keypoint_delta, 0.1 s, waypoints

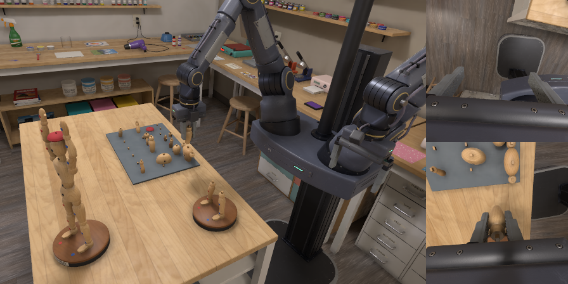R -52 527 904, 0 100 1, 86 0 50, 26. L 401 441 604, 0 100 0, -60 0 80, 110. Base. Camera 707, 4 52 85, 100 -7 0

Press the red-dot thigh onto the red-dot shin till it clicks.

R523493455524501510480501484 L500500501499500499499500499 B500500500
